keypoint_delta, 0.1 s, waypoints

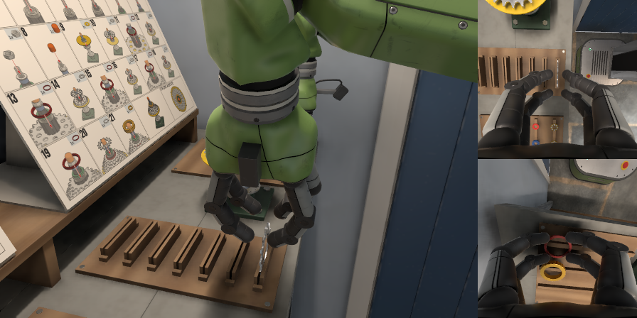R 111 294 704, -1 100 0, -7 0 -100, 22, tips 19 -18 131, 18 19 132, -18 21 132, -18 -21 132. L 30 222 342, 8 94 33, 97 0 -25, 13, tips 19 15 147, 18 -15 147, -18 -14 146, -18 14 147. Base. Camera 300, 1 41 91, 100 -2 0

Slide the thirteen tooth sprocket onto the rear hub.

R500502500500500485502500515t500501497i500494495m500493495r500507495 L500500500504500499495500501t500500500i500500500m500500500r500500500 B500499500
